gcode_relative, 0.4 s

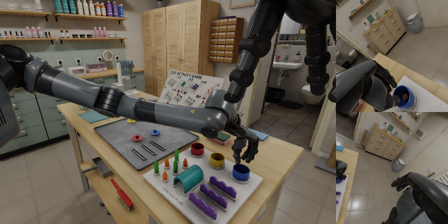R 650 -169 1263, 0 -1 -100, 100 0 0, 96, tips 17 -13 122, 29 106 123, 6 107 125, -18 107 121. L 792 100 952, -1 -1 -100, -97 -25 2, 17, tips 16 -30 124, 25 -64 125, 6 -63 125, -13 -40 66. Camera 493 -353 1319, 11 92 -38, 99 -12 -1

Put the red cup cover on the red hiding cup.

T1 G91 G1 X-0.1 Y-0.4 Z0.0
T2 G91 G1 X-38.7 Y33.5 Z2.4 A0.2 B-0.2 C-1.3 S24.5
T2 M100 (thumb) 0.5 1.9 0.0
T2 M100 (index) -0.2 -2.1 0.0
T2 M100 (middle) 0.0 -1.9 -0.1
